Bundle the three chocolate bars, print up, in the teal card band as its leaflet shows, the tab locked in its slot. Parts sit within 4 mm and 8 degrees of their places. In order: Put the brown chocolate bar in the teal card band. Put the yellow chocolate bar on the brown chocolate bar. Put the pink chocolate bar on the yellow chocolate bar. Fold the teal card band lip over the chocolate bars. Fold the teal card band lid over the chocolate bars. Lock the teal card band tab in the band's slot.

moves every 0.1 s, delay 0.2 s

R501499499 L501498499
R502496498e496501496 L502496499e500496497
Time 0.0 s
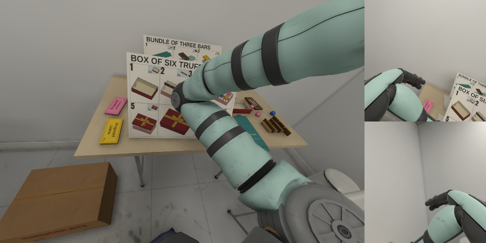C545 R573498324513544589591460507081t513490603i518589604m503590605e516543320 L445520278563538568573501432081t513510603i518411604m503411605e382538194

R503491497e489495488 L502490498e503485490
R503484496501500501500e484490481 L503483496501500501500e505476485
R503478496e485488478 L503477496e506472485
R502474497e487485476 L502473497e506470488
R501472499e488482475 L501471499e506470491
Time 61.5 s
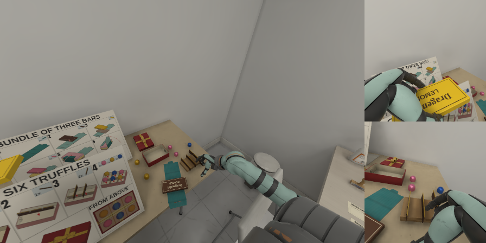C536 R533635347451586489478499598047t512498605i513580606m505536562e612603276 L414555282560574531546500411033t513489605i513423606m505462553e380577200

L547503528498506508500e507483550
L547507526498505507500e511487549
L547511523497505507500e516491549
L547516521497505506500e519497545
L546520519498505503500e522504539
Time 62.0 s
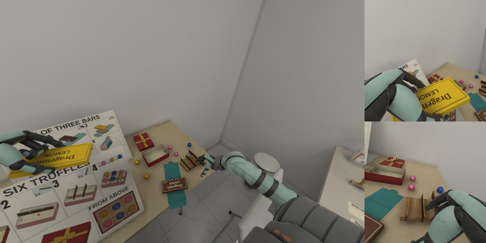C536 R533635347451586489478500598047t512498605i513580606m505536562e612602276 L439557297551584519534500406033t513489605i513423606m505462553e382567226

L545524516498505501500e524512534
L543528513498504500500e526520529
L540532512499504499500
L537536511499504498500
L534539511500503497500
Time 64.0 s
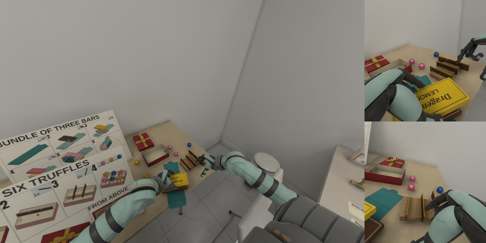C536 R533635347451586489478500598047t512498605i513580606m505536562e612603276 L501634327559580511522497403033t513489604i513423606m505462553e430611245

hold
hold
R499499498 L500498498
hold
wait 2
L500507502501500500500
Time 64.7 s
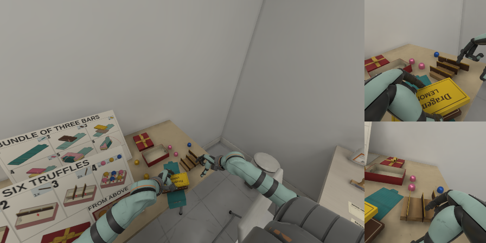C536 R532636347451586489478500598047t512498605i513580606m505536562e611603276 L502634327559580511523497403033t513489604i513423606m505462553e430611245

L500516505
L499518505501500501500
L499516504
L499512502
L499509500e500499501
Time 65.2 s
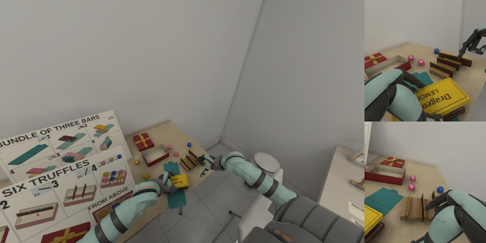C536 R532636347451586489478500598047t512498605i513580606m505536562e611603276 L501641329558580512523498403033t513489604i513423606m505462553e432612245

L500507499
L500505499
hold
hold
hold
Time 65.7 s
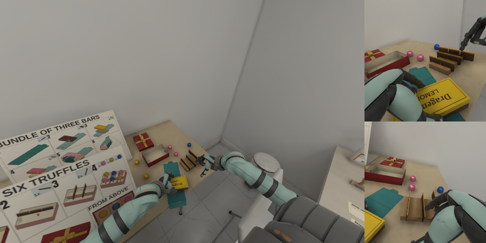C536 R532636347451586489478500598047t512498605i513580606m505536562e612603276 L502646330558580512523498403033t513489604i513423606m505462553e433612245

L499499499t500494500i500506501
Lt499500500i500501500
Lt500501500i500499500
L500498498t500501500i500499500
Lt500502500i500498500
Lt500503500i500498500
Lt500513500i500492498m500501503
Lt500514500m500500505
Li500495499m500500505
Li500500501m500500505
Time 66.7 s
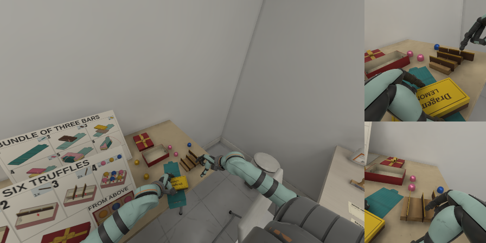C536 R532636347451586489478499598047t512498605i513580606m505536562e611603276 L501646330558580512523498403046t513498605i513416605m505463554e433612244

Li500503501m500500504
Lm500501504
hold
hold
L500494499
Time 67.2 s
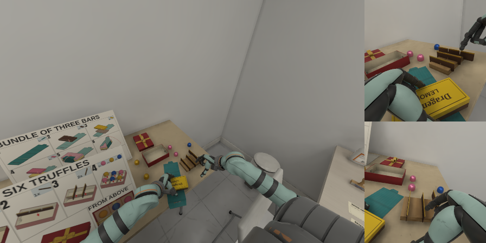C536 R532636347451586489478499598047t512498605i513580606m505536562e611603276 L501646330558580512523498403052t513506604i513418606m505463562e433612244

L500487499i500496499
L500480496i500496499
L501475492i500497499
L501476490
L501482491
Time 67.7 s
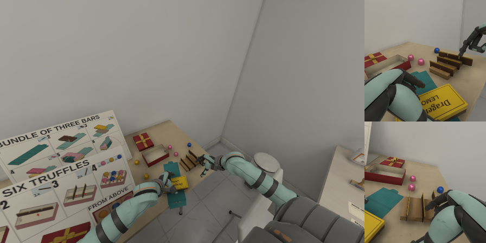C536 R532636347451586489478500598047t512498605i513580606m505536562e611603276 L502640329558580512523498403053t513506604i513416606m505464562e432612245

L501489494
hold
hold
hold
L496490492501503502500t500497501i500503501
L491480486502507505500t500492502i500508502m500500499e482491502
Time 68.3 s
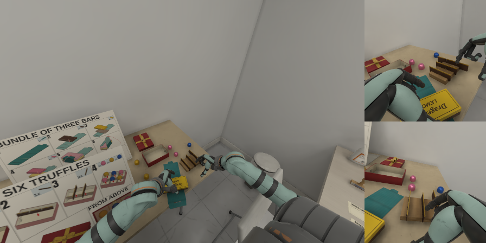C536 R532636347451586489478500598047t512498605i513580606m505536562e611603276 L502634326558580512523498403054t513506604i513416605m505464562e431612244

L486470480502509507500t500497501i500503501m500499500e474486504
L481463476503511508500t500494501i500505501m500500499e469482503
L477460474503511508500t500490501i500509501m500500497
L474460474502511507500t500489501i500511501
L470463474501510507500m500500497
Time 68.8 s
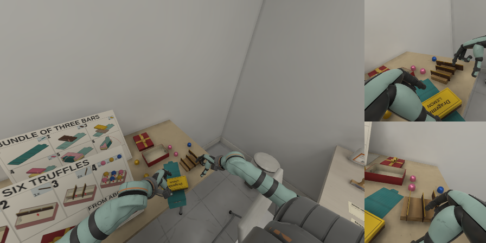C536 R532635346451586489478499598047t512498605i513580606m505536562e612603276 L496622318552585509510504401046t513501606i513421607m505463562e421607245

L467464475501508506500m500500497
L464467476502508505500
L461470476502508505500t500514498i500486498m500500504
L458474477501507505500
L456478477501507505500
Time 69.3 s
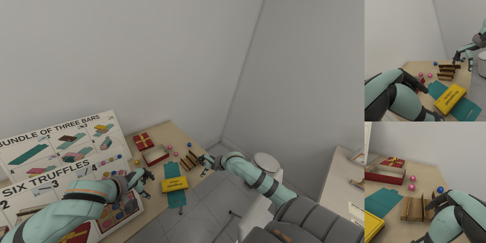C536 R533635347451586489478499598047t512498605i513580606m505536562e612603276 L479603305542591505493508401030t513490607i513432608m505463557e401593240

L455482477502507505500m500500502
L453486477502507505500e475482455
L452490476502508505500e480485451
L452494476502509506500e484486449
L453498476503509506500e490488449
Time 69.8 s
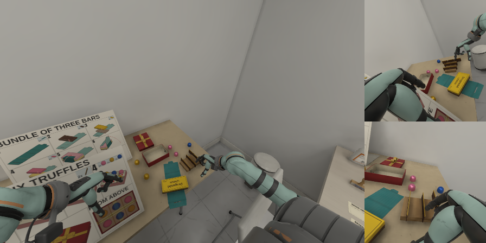C536 R533635347451586489478499598047t512498605i513580606m505536562e612603276 L455593293534594504480511403051t513504605i513418606m505464562e384580221

L453501475503510506500e495489450
L453503474503510507500e499491452
L453505474504511508500e502492456
L454507473504512508500e505494460
L455507472504512508500e507495463
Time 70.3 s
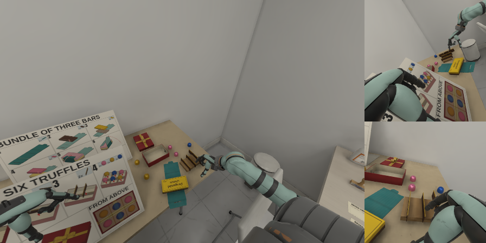C536 R533636347451586489478499598047t512498605i513580606m505536562e612603276 L429593280524597504462514409051t513504605i513418606m505464563e380575193

L456508471504513508500e508496467
L457509470504513509500e509499471
L458509469504513510500e510501473
L458509468504514510500
L458508468504514510500
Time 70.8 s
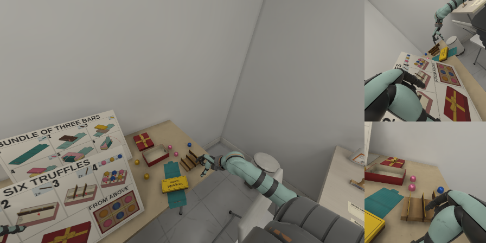C536 R533635347451586489478499598047t512498605i513580606m505536562e612603276 L404597265511599509439514422051t513504605i513418606m505464563e384573173

L458508468505514510500
L457508468505514511500
L457509470505513511500
L455511476505512511500
L454515484505510511500
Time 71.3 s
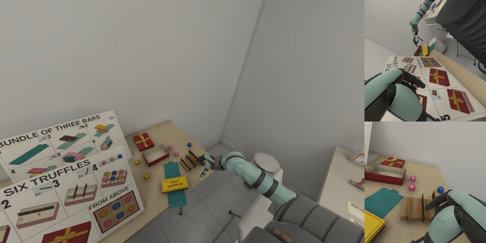C536 R533636347451586489478499598047t512498605i513580606m505536562e612603276 L381603248496598519419508442051t513504605i513418606m505464563e389574163

L457521497505507510500
L461527510506504508500e496525528
L467531521506501505500
L473533528505500503500
L480531530505499503500
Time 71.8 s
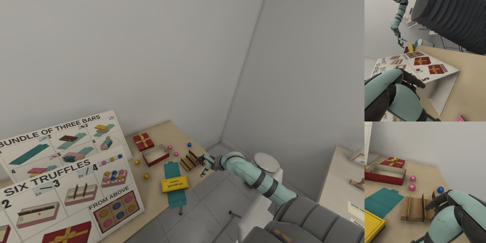C536 R533636347451586490478499598047t512498605i513580606m505536562e612603277 L357613244484594531410500456051t513504605i513418606m505464563e389582170

L486528528504499502500
L490521521503499502500
L494513514502499502500
L498505506
L500500501
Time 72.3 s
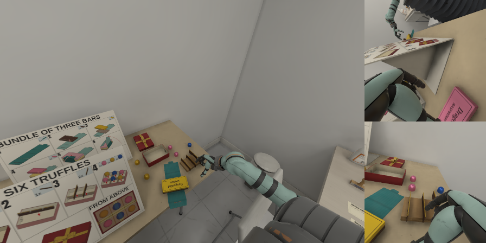C536 R533636347451586489478499598047t512498605i513580606m505536562e612603276 L346630258482590539410501456051t513504605i513418606m505464563e388592189

hold
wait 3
L501499500
hold
hold
L499508504t500499500i500501500
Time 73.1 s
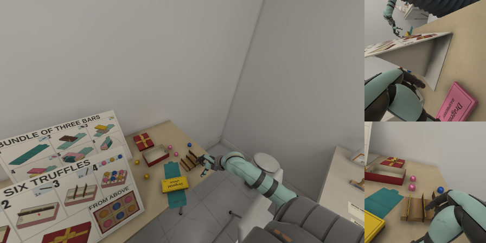C536 R533636347451586489478499598047t512498605i513580606m505536562e612603276 L345631260481590539410501456051t513504605i513418606m505464563e388593191

L497519509t500497501i500502501
L496524512t500499500i500500499
L495526513500500501500t500498500i500502500
L496523511t500493501i500507501m500500498
L496518509t500501499i500499499m500499500
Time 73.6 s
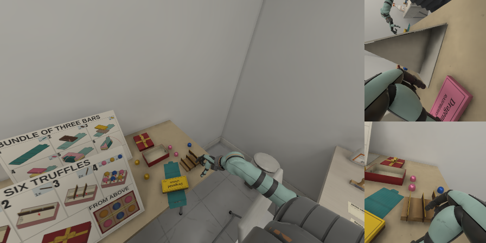C536 R533636347451586489478499598047t512498605i513580606m505536562e612603276 L344640265482590539410501456048t513502605i513419606m505464563e388595197

L497514506t500501500i500502500
L498511505t500496500i500505500m500500498
L499506503t500502499i500497499m500501500
Li500495499m500500501
Lt501504499i500493499
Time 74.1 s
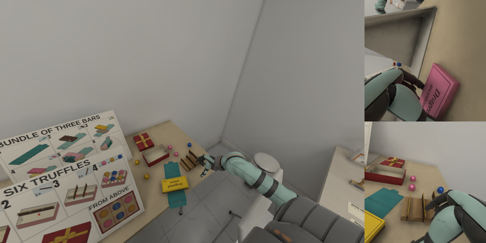C536 R533636347451586489478499598047t512498605i513580606m505536562e612603276 L341650269481590540410501456043t512500605i513424606m505463561e389594209

hold
Lt501498500i500503500
Lt501495500i500506500
Lt501494500i500507500
Lt501494500i501507500
Lt501494500i501507500
